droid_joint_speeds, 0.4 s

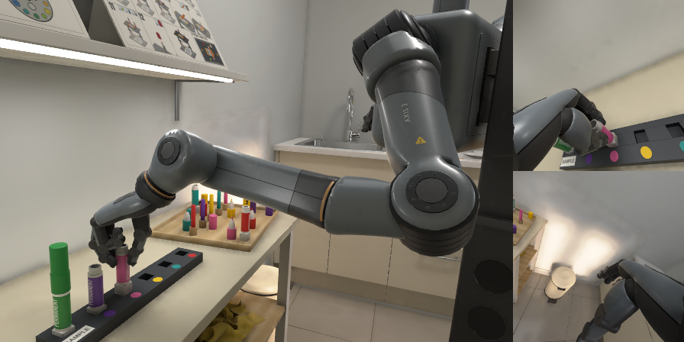R joints 48 147 -79 130 -48 22 159, 380 -424 282, 0 -1 -100, 100 -1 0, 96, tips 17 -13 122, 29 106 123, 6 107 125, -18 107 121. L joints -36 30 22 124 20 -60 40, 346 551 88, 11 -3 -99, -73 -68 -6, 12, tips 16 -30 124, 25 -58 125, 6 -59 124, -14 -43 56. Torso joints 685. Base. Camera -230 813 358, 69 -70 -18, -71 -71 4

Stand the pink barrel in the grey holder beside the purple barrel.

[0.00, 0.00, 0.00, 0.00, 0.00, 0.00, 0.00, 0.00, 0.000, 0.000, 0.000, 0.000, 0.000, 0.000, 0.000, 0.000, 0.000, 0.000, 0.000, 0.000, 0.02, -0.02, -0.01, -0.02, -0.01, -0.02, 0.03, 1.00, 0.000, 0.000, 0.000, 0.000, 0.000, 0.000, 0.000, 0.000, 0.000, 0.000, 0.000, 0.000, 0.000, 0.000, 0.000, 0.000]
